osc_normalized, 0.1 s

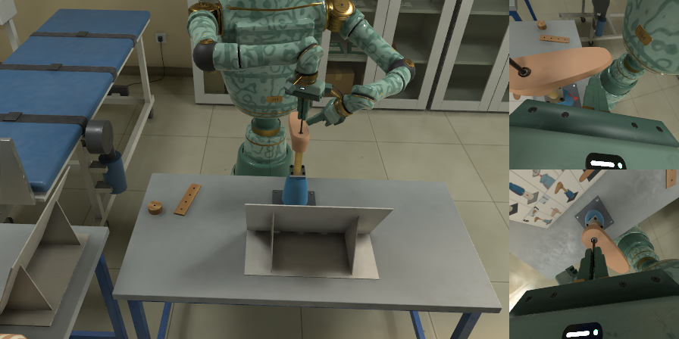R 436 27 1110, 1 1 -100, -58 -82 -1, 4. L 353 82 1031, -44 -62 -64, -81 59 -1, 0. Base. Camera 1615 -334 1868, -77 14 -62, 17 99 1

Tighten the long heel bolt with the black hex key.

[0.002, 0.003, 0.003, 0.004, 0.006, -0.334, 1.00, 0.000, 0.000, 0.000, 0.000, 0.000, 0.000, 1.00, 0.000, 0.000, 0.000]
